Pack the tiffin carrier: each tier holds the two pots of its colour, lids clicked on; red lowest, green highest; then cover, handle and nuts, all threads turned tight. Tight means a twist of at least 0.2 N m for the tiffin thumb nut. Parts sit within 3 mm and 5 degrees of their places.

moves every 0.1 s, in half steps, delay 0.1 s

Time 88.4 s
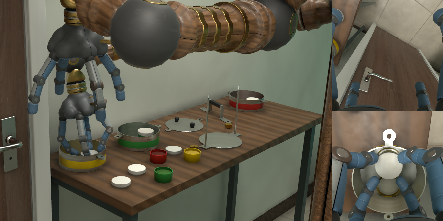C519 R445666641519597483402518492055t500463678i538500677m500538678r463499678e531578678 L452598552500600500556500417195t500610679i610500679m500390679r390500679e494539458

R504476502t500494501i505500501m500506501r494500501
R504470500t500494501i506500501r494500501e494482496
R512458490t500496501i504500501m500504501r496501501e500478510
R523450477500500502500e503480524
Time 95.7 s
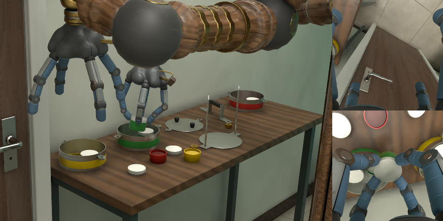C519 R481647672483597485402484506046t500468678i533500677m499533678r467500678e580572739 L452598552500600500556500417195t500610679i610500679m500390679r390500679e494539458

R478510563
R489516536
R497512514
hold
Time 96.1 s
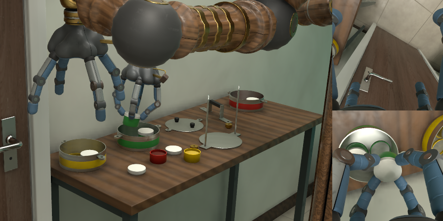C519 R476650684481597483402482508046t500468678i533500677m499533678r467500678e584574741 L452598552500600500556500417195t500610679i610500679m500390679r390500679e494539458

hold
hold
R504514500
R504532500
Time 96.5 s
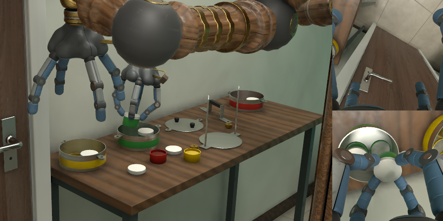C519 R476650684481597483402482508046t500468678i533500677m499533678r467500678e584574741 L452598552500600500556500417195t500610679i610500679m500390679r390500679e494539458

R504548500
R504554500e498526490
R504546500e498520492
R502532502
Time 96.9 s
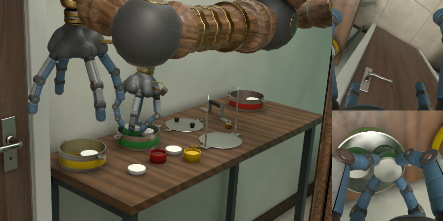C519 R477661684481597483402482508046t500468678i533500677m499533678r467500678e585580739 L452598552500600500556500417195t500610679i610500679m500390679r390500679e494539458

R506522502
R506512502t500521489i470500484m500469483r530500484
R504504502t500507497i489500496m500489496r511500496
Rt500499500i501500500m500500501r499500500
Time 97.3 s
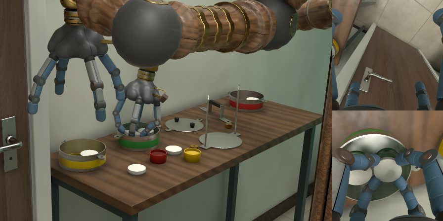C519 R477666684481597483402482508047t500467678i533500678m499534678r467500678e585583738 L452598552500600500556500417195t500610679i610500679m500390679r390500679e494539458

Rt500499500m500501500
Rt500498499i501500499m500501499r499500499
Rt500498500i501500500m500501499r499500500
Rt500498500i502500500m500502500r498500500
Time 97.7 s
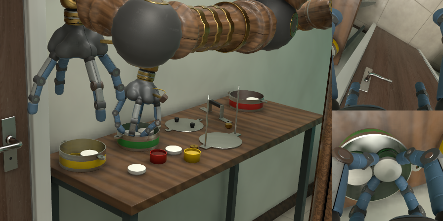C519 R477666684481597483402482508051t500465678i535500678m500536678r464500678e585583738 L452598552500600500556500417195t500610679i610500679m500390679r390500679e494539458

Ri502500500m500503500r498500500
hold
hold
hold
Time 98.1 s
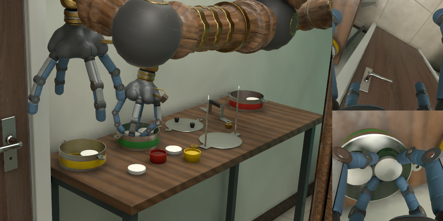C519 R477666685481597483402482508054t500463678i537500678m500537678r462500678e585583738 L452598552500600500556500417195t500610679i610500679m500390679r390500679e494539458

Rm500502500
Ri501500499
Rm500503500
hold
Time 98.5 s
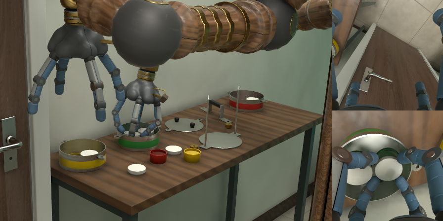C519 R477666685481597483402482508054t500463678i537500677m499537677r462500678e585583738 L452598552500600500556500417195t500610679i610500679m500390679r390500679e494539458

hold
R502492500i500500501m500502501
R502486500t500496500i503500501m500506501r497500500
R504480500t500493500i506500501m500507501r494500500
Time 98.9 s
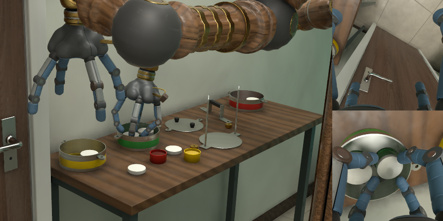C519 R477665684481597483402482508057t500463678i538500677m499539678r462500678e585583738 L452598552500600500556500417195t500610679i610500679m500390679r390500679e494539458

R504472500i506500501m500505501r494500501
R504456494t500496501e494476504
R505446482502496500500e486468503
R508458448510472500500e464466491
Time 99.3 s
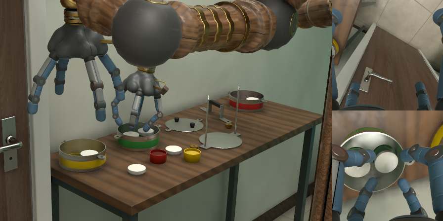C519 R477656683481597484402482507070t500456679i544500678m499545679r456500679e584577740 L452598552500600500556500417195t500610679i610500679m500390679r390500679e494539458

R511478416516448499500e437468474
R510494404518438499500r499500500e429472465
R510502410520434497500e426472459
R513508417518432495500e426478453
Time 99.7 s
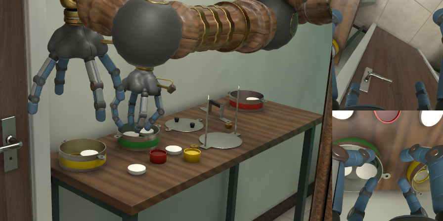C519 R479654663488599490409485461070t500455679i544500678m499545679r456500679e570570733 L452598552500600500556500417195t500610679i610500679m500390679r390500679e494539458

R511510420516432493500e428480449
R511516420514432493500e428482443
R511518414512434492500
R513522413510444492500
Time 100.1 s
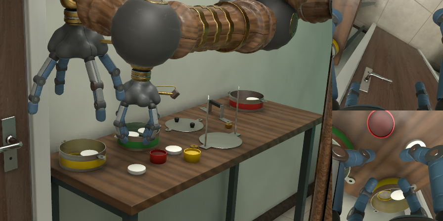C519 R481657648495600496436494423070t500455679i544500678m499545679r455500679e559567725 L452598552500600500556500417195t500610679i610500679m500390679r390500679e494539458

R511524418508456494500
R510524440504476498500
R509520466
R506510488
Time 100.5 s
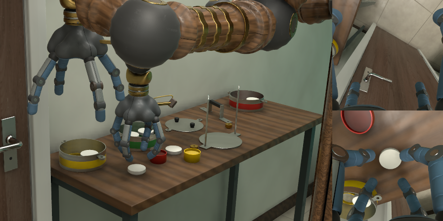C519 R483662632500600501459501409070t500455679i544500678m499545679r455500679e547568712 L452598552500600500556500417195t500610679i610500679m500390679r390500679e494539458

R504502498
hold
hold
R502512500
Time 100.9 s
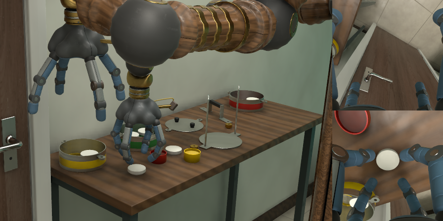C519 R483664631500600501459500409070t500455679i544500678m499545679r455500679e547569711 L452598553500600500556500417195t500610679i610500679m500390679r390500679e494539458

R502526500500500498500e496512490
R502536500e496516488
R502540500498500500500t500503500i498500501m501497500r503500500e500520492
R504536502t500509500i493500501m501492500r509500500e502522494
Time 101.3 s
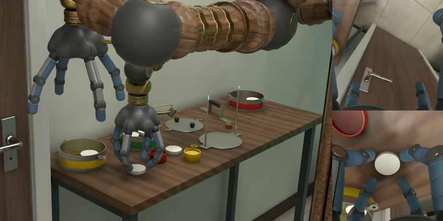C519 R483671631501600500459500409069t500456679i544500679m500545679r456500679e546573709 L452598552500600500556500417195t500610679i610500679m500390679r390500679e494539458

R502522502t500513500i489500500m500488500r512500500
R502508500t500513500i487500500m500488500r512500500
R504502500t500506500i492500500m500489500r511500500
Rt500502499i498500499m500497499r502500499
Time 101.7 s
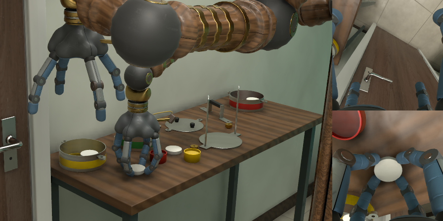C519 R483674631500600500459500409050t500467680i535500680m500536680r465500680e547575709 L452598552500600500556500417195t500610679i610500679m500390679r390500679e494539458

Rt500513493i483500491m500482491r517500491
Rt500524487i468501482m500468482r531501482
Rt500530483i460501475m500459475r540501475
R504498500t500529483i459500474m500458474r540500475
